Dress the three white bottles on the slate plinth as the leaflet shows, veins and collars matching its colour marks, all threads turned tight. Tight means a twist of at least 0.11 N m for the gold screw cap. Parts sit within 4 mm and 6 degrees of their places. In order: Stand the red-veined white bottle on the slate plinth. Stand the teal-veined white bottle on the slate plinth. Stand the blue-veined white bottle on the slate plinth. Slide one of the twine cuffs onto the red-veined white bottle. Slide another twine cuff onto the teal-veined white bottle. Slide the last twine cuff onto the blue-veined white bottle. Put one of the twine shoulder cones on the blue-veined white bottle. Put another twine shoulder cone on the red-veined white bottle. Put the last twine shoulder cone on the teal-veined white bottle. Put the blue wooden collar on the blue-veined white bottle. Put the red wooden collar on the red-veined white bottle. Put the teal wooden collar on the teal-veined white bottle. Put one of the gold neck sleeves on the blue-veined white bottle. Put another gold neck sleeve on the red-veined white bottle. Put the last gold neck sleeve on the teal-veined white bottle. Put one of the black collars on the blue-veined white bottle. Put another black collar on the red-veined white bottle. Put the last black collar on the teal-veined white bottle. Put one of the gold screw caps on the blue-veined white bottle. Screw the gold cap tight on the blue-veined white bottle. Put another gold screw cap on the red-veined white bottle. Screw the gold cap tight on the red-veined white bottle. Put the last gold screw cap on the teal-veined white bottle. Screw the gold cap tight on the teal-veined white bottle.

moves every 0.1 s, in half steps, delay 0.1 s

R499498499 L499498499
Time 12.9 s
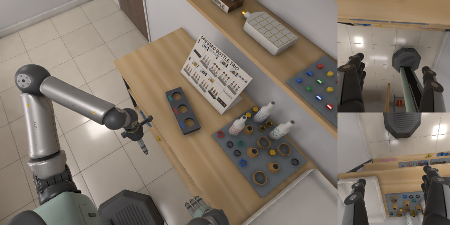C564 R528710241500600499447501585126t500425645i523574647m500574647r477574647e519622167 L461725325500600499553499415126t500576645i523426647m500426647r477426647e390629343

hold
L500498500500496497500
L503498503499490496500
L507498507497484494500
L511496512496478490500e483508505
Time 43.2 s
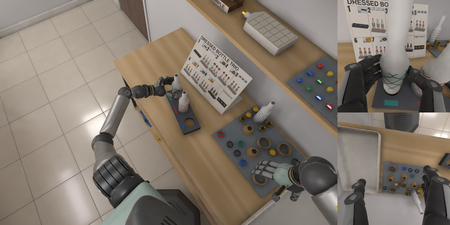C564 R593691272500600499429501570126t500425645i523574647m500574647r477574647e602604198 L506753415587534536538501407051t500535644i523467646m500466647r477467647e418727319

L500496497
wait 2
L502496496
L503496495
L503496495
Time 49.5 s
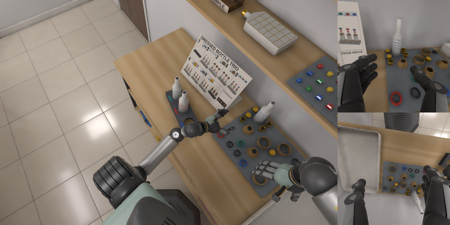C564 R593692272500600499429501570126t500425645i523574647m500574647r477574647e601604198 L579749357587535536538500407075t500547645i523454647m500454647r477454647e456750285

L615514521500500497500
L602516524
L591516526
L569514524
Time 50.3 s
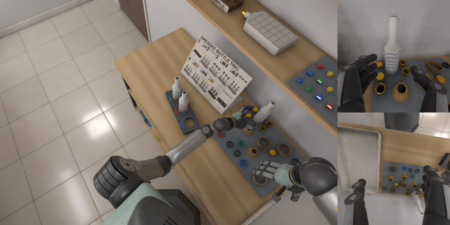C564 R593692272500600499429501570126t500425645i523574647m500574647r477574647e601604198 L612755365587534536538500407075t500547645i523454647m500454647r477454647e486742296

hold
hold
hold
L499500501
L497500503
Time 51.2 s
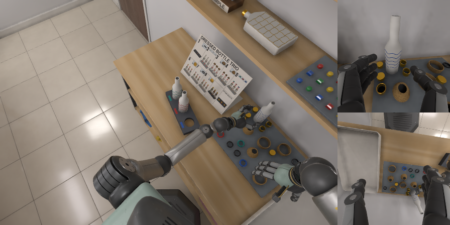C564 R593692272500600499429501570126t500425645i523574647m500574647r477574647e601604198 L611756366587534536538500408075t500547645i523454647m500454647r477454647e486742296

L523504511
L548512524
L557514527
L554516521
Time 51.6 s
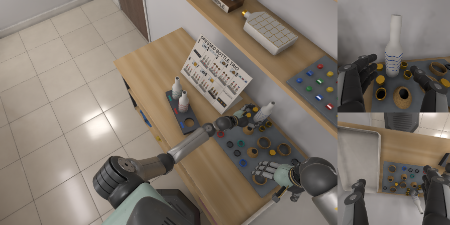C564 R593691272500600499429501570126t500425645i523574647m500574647r477574647e601604198 L617757369587534536538500408075t500547645i523454647m500454647r477454647e491739299

L546514515
L539510514t500498500i500502500m500502500r500502500
L528506510t500494500i500505500m500505500r500505500
L518504508t500491500i500509500m500509500r500509500
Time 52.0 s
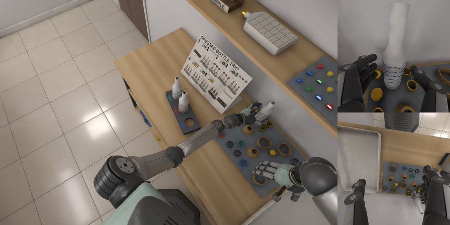C564 R593692272500600499429501570126t500425645i523574647m500574647r477574647e601604198 L628761374587534536538501408075t500547645i523455647m500454647r477455647e501731305

L508502503t500489500i500511500m500511500r500511500
Lt500488500i500512500m500512500r500512500
L497496500499500499500t500494500i500503500m500503500r500503500
Lt500487498i500505499m500506499r500505499
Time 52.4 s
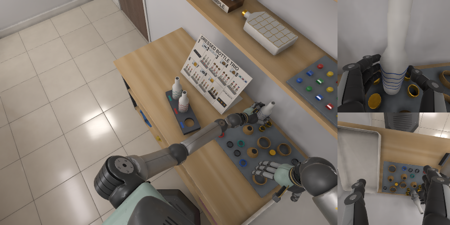C564 R593692272500600499429501570126t500425645i523574647m500574647r477574647e601604198 L631762375587534536538501408055t500537645i523465647m500465647r477465647e504728306

Lt500479495i500509498m500509498r500509498
Lt500477494i500511498m500512498r500511498
Lt500475493i500514497m500514497r500514497
hold
L497494497
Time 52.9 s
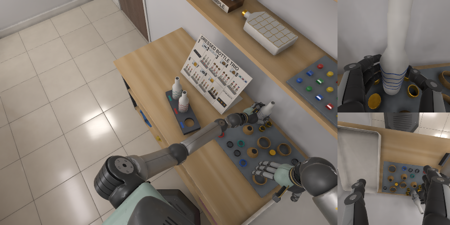C564 R593692272500600499429501570126t500425645i523574647m500574647r477574647e601604198 L631762375587534536538500408051t500535645i523466646m500466647r477466646e504728306

Li500513498
hold
hold
L496470498
L494442500e493500507
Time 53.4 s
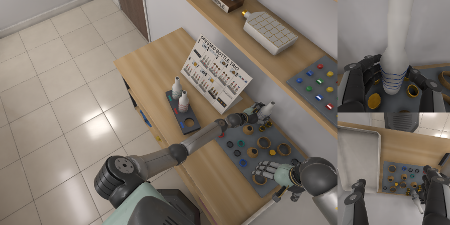C564 R593692272500600499429501570126t500425645i523574647m500574647r477574647e601604198 L631762375587534536538500408051t500535645i523467646m500466646r477466646e504728306

L489426499e490504507
L479422497501498501500
L451428496
L419434497500496500500
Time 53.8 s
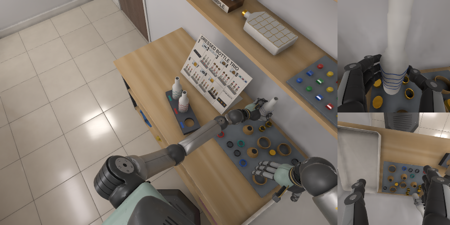C564 R593692272500600499429501570126t500425645i523574647m500574647r477574647e602604198 L628748374587534536539500408051t500535645i523467646m500466646r477466646e501730306

L394450495500494500500
L384460493
L379470493500498500500
L377478494500496500500e425534479
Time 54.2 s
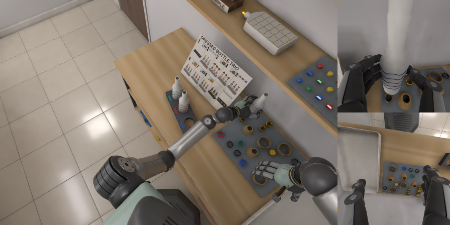C564 R593691272500600499429501570126t500425645i523574647m500574647r477574647e602604198 L608736373585535539541500409051t500535645i523467646m500466646r477466646e488740300

L381484493
L376488493500498500500
L374492494500496500500
L376498493
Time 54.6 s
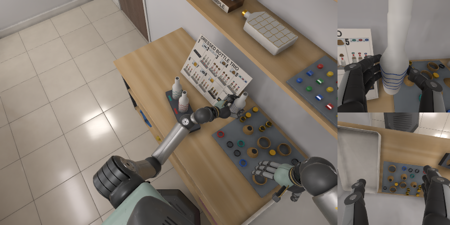C564 R593692272500600499429501570126t500425645i523574647m500574647r477574647e602604198 L582732371584535541543500410051t500535645i523467646m500466646r477466646e472747294

L376502493500498500500
L379506493499498499500e413508484
L374514494499496499500e405504478
L379520493500496500500
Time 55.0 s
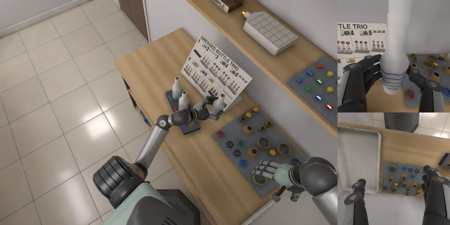C564 R593692272500600499429501570126t500425645i523574647m500574647r477574647e602604198 L555732370584534543546500411051t500535645i523467646m500466646r477466646e454750289

L386530492500496500500
L397542493500496500500
L428554495500496500500
L458560498499496499500
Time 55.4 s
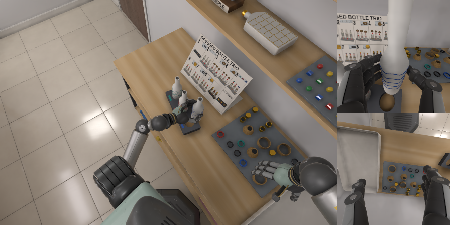C564 R593691272500600499429501570126t500425645i523574647m500574647r477574647e601604198 L531739368582534546549500413051t500535645i523467646m500466646r477466646e436749278

L480556499
L495540497
L499522496
hold
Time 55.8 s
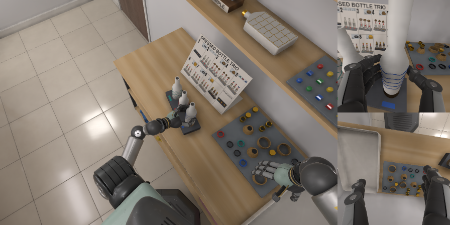C564 R593692272500600499429501570126t500425645i523574647m500574647r477574647e601604198 L525751368582534547550500414051t500535645i523467646m500466646r477466646e434748270

L499498499
hold
hold
hold
hold
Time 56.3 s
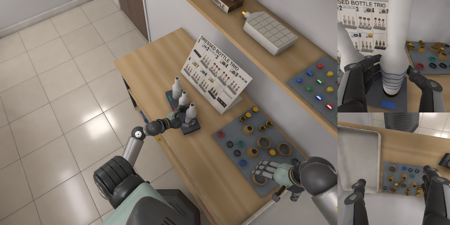C564 R593692272500600499429501570126t500425645i523574647m500574647r477574647e601604198 L525752368581534547550500414051t500535645i523467646m500466646r477466646e434748270

L500498497
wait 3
L500500497500500503500
L500504497501500507500
L500506497501500507500
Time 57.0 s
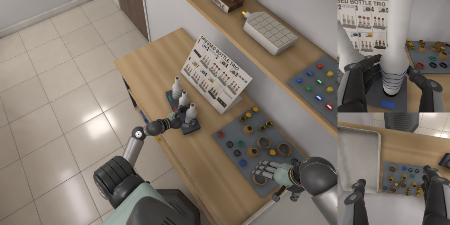C564 R593691272500600499429501570126t500425645i523574647m500574647r477574647e601604198 L526752368581535547550500414051t500535645i523467646m500466646r477466646e434749270

L500508497
L499508499
L499508499
L499508499
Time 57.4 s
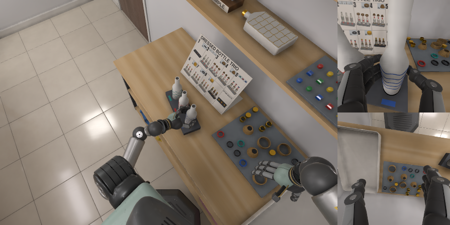C564 R593692272500600499429501570126t500425645i523574647m500574647r477574647e601604198 L526754368580537547550502414051t500535645i523467646m500466646r477466646e434749270

L500510497
L500510497
L497508497
L497508497
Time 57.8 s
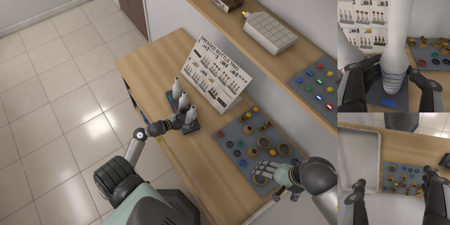C564 R593692272500600499429501570126t500425645i523574647m500574647r477574647e601604198 L526757368580537547550502414051t500535645i523467646m500466646r477466646e434749269

L499508499
L501508499
L500508497
L499508499
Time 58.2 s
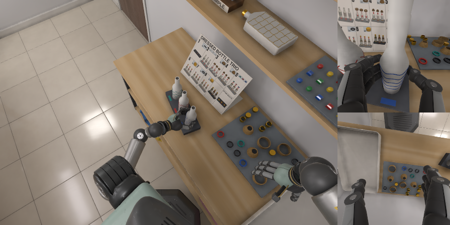C564 R593691272500600499429501570126t500425645i523574647m500574647r477574647e601604198 L526759368580537547550502414051t500535644i523467646m500466646r477466646e435749268

L499498499
hold
hold
hold
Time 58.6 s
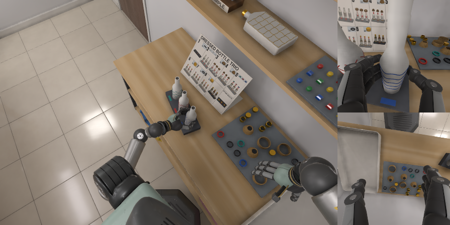C564 R593692272500600499429501570126t500425645i523574647m500574647r477574647e601604198 L526759368580537547550502414051t500535644i523467646m500466646r477466646e435749268

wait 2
Lt500479495i500511498m500512498r500511498
Lt500491498i500505499m500505499r500505499
Lt500501500i500499500m500499500r500499500
hold
Li500499500m500499500r500499500
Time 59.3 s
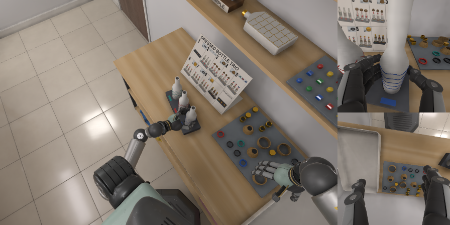C564 R593691272500600499429501570126t500425645i523574647m500574647r477574647e601604198 L526759368580537547550502414054t500537645i523465646m500464646r477465646e435749268

Lt500501500i500499500m500499500r500499500
Lt500502500i500498500m500498500r500498500
Lt500506500i500494500m500494500r500494500
Lt500507500i500494500m500494500r500494500
hold
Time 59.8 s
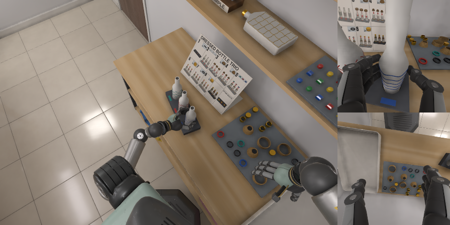C564 R593692272500600499429501570126t500425645i523574647m500574647r477574647e601604198 L526759368580537547550502414058t500538645i523463646m500462647r477462646e435749268

Lt500503500m500498500
hold
L497498497
L481494488
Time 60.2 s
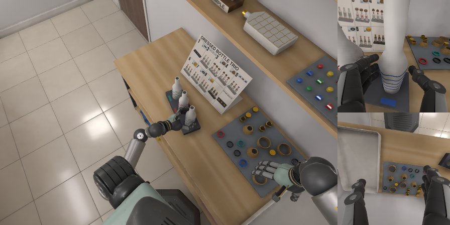C564 R593691272500600499429501570126t500425645i523574647m500574647r477574647e601604198 L526759368580537547550502414067t500543645i523458646m500458646r477458646e435749268

L459488475
L438484464
L426480456
L433484452
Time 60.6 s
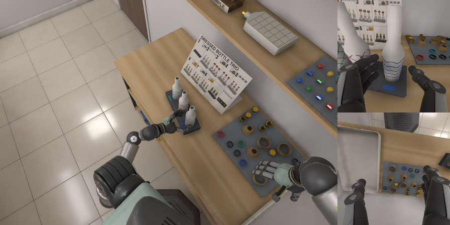C564 R593692272500600499429501570126t500425645i523574647m500574647r477574647e601604198 L516757362580537548550502414067t500543645i523458646m500458646r477458646e429747263

L456492454
L490502447
L528510438
L564510437
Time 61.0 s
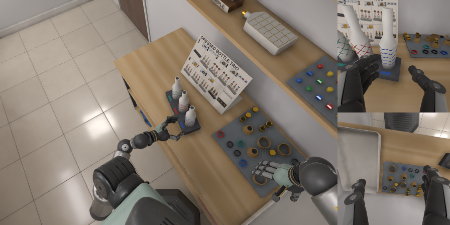C564 R593691272500600499429501570126t500425645i523574647m500574647r477574647e601604198 L510756351580537547550502414067t500543645i523458646m500458647r477458646e422742251

L592508444
L608494465
L616478485e570520510
L608460510e566526541
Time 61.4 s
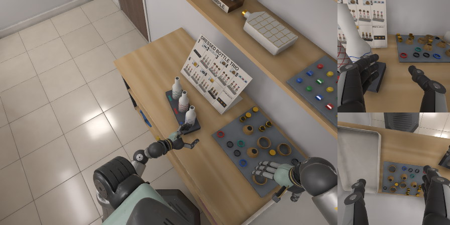C564 R593691272500600499429501570126t500425645i523574647m500574647r477574647e601604198 L530756341580537547550502414067t500543645i523458646m500458647r477458646e437743240

L596448530
L581434546
L571424555
L558426556
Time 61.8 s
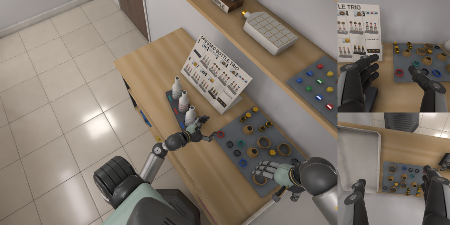C564 R593692272500600499429501570126t500425645i523574647m500574647r477574647e601604198 L551744349580537547550502414067t500543645i523458646m500458647r477458646e452749252

L547432549
L538448533
L530464516
L517484504
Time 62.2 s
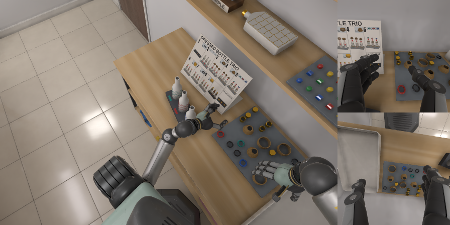C564 R593692272500600499429501570126t500425645i523574647m500574647r477574647e602604198 L562732358580538547550501414067t500543645i523458646m500458647r477458646e466750270

L506490500501500499500
hold
hold
hold
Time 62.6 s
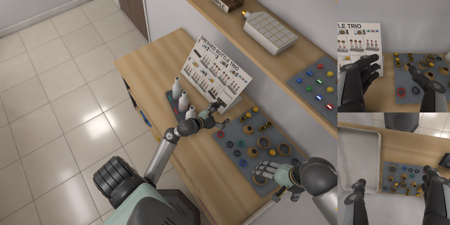C564 R593691272500600499429501570126t500425645i523574647m500574647r477574647e601604198 L563730359580537547550502414067t500543645i523458646m500458647r477458646e468750272

hold
hold
L496500498
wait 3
R499500499 L497500500
R499508499e500512503 L497508500e504510502
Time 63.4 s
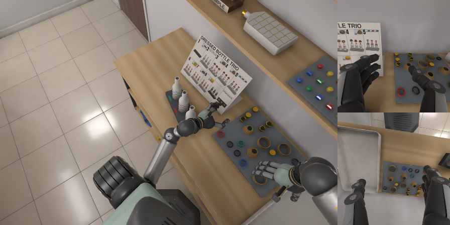C564 R593692272500600499429501570126t500425645i523574647m500574647r477574647e602604198 L563730359580537547550502414067t500543645i523458646m500458647r477458646e468750272

R497522500e500524503 L499522499e504524502
R497534500e500536503 L500534500e504536502
R499544499e503544503 L500544500e500540500
R499550499e504548504 L499550499e497542497
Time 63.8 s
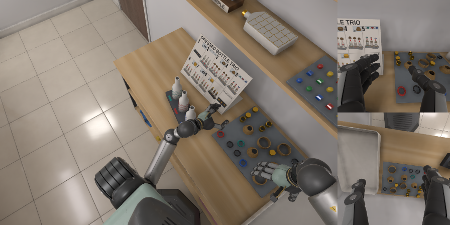C564 R593696272500600499429501570126t500425645i523574647m500574647r477574647e602608198 L563735359580537547550502414067t500543645i523458646m500458647r477458646e468755272

R497548497e504546504 L497550497e497542497
R496538498e500540503 L497538500e501540501
R497536500e500540503 L497534500e504540504
R497540500e501542504 L497540500e501542501
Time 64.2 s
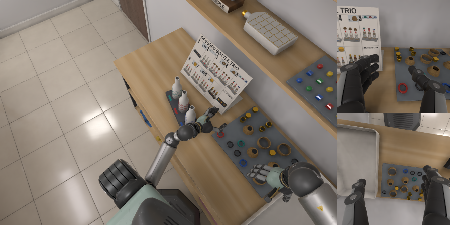C564 R593707272500600499429501570126t500425645i523574647m500574647r477574647e602618198 L563746359580537547550502414067t500543645i523458646m500458647r477458646e467764271

R499542499e501542504 L499542499e501540501
R499540499e500542503 L499538499e501540501
R499536499e500540503 L499534499e503540503
R497536500e500540503 L499536499e503540503
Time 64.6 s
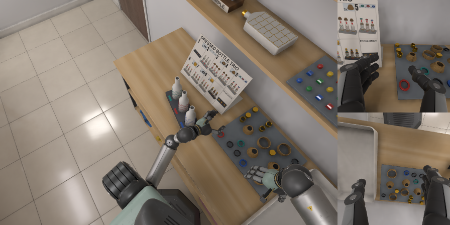C564 R593716272500600499429501570126t500425645i523574647m500574647r477574647e602627198 L563755359580537547550502414067t500543645i523458646m500458647r477458646e467773271

R497538500e500542503 L499540499e503540503
R499538499e500542503 L497540500e503542503
R499536499e499540501 L497536500e504542504
R499526499e494534500 L499524499e508540509
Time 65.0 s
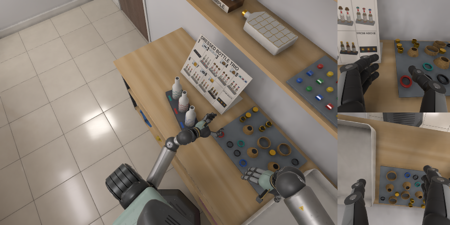C564 R593725272500600499429501570126t500425645i523574647m500574647r477574647e602636198 L563764359580537547550502414067t500543645i523458646m500458647r477458646e468782271

R497512500e496520501 L499512499e507522507
hold
hold
R497500497
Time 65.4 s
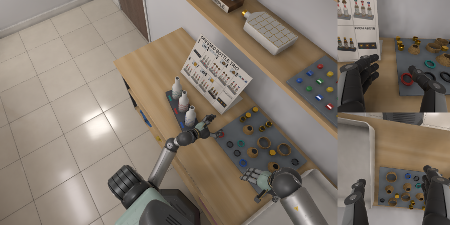C564 R593728272500600499429501570126t500425645i523574647m500574647r477574647e601641198 L563767359580537547550502414067t500543645i523458646m500458647r477458646e468787272

hold
hold
Lt500503501i500498501m500498501r500496501
Lt500511503i500489502m500490502r500480501
Lt500522503i500483502m500481502r500466498
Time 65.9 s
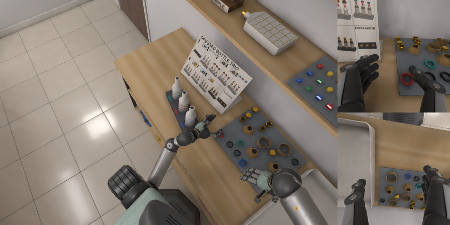C564 R593728272500600499429501570126t500425645i523574647m500574647r477574647e601641198 L563767359580537547550502414070t500545645i523457647m500457647r477456647e468787272

Lt500526501i500474500m500478501r500455490
Lt500523498i500481499m500478498r500461485
Li500484498m500485498r500477488
Lr500487491
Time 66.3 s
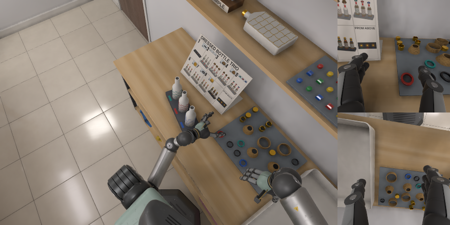C564 R593728272500600499429501570126t500425645i523574647m500574647r477574647e601641198 L563767359580537547550502414121t500570647i523432648m500432648r477409638e468787272

Lt500504499r500492494
Lt500502499r500493495
L514496495500504503500t500497500i500504500m500504500
L540494485501510504500t500493500i500508500m500507500
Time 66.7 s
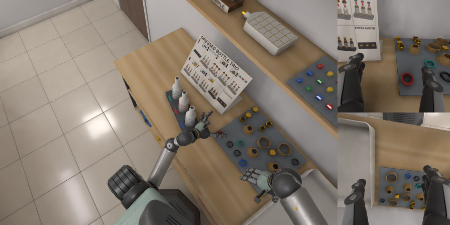C564 R593728272500600499429501570126t500425645i523574647m500574647r477574647e601641198 L563767359580537547550502413126t500575645i523426647m500426647r477398630e468787272

L568490474500518506500t500490500i500510500m500510500
L594484464498524510500t500490499i500510499m500510499
L609476459499526511500t500491499i500510499m500510499
L613472455499524511500t500493499i500511499m500510499e565470570
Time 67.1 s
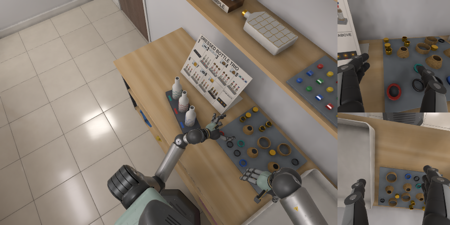C564 R593728272500600499429501570126t500425645i523574647m500574647r477574647e601641198 L581765352584542535537504407108t500564645i523438647m500438647r477397629e477785278

L609472457500520508500t500494500i500511500m500510500e558466568
L609472459498518507500t500494500i500506500m500505500e567460551
L613472455498518507500t500493500i500506500m500506500
L613474455500516506500t500492500i500504500m500505500
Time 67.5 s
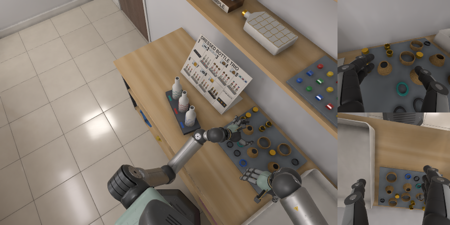C564 R593728272500600499429501570126t500425645i523574647m500574647r477574647e601641198 L606760343585548521522505403092t500557645i523449646m500448646r477397629e492778291

L612478457500514506500t500498500i500502500m500501500
L614482457500516506500t500495500i500507500m500507500r500502501
L613492458500516506500t500501499i500501500m500502500r500501500
L610502461500516506500t500498499r500500499e565426531
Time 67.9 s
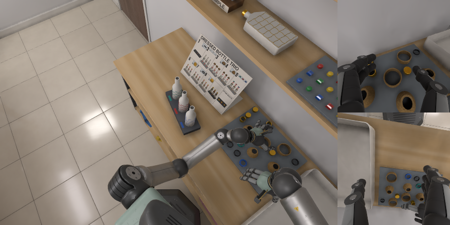C564 R593728272500600499429501570126t500425645i523574647m500574647r477574647e601641198 L632756334584553511510506401082t500553645i523454646m500453646r477399630e508766297

L598518466500518506500t500498500i500501500m500501500r500498499e554422540
L577536475498518504500t500489500i500507500m500507500r500501501e545428532
L549544486498512504500t500497500i500499500m500499500r500499500
L523540493499506501500
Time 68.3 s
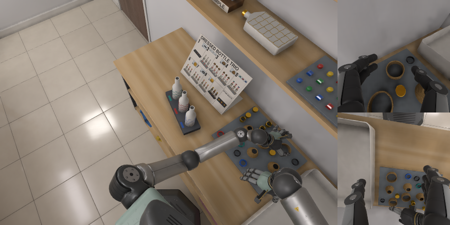C564 R593728272500600499429501570126t500425645i523574647m500574647r477574647e601641198 L652762328582557501497505400074t500548645i523457646m500457646r477398630e520750304

L506528497t500502500i500496500
hold
hold
hold
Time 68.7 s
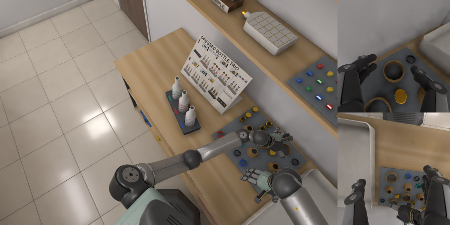C564 R593728272500600499429501570126t500425645i523574647m500574647r477574647e601641198 L654767327582557499495505400078t500549645i523454646m500453646r477397629e522747304

hold
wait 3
L500518500
L503540497
L506548497
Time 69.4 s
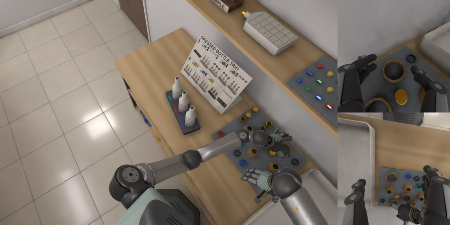C564 R593728272500600499429501570126t500425645i523574647m500574647r477574647e601641198 L654771327582558499495505400078t500549645i523454646m500453646r477397629e522747304

L509544498t500497500i500502500m500502500
L509536498t500494500i500505500m500505500
L506526497
L501512499t500496500i500505500m500505500
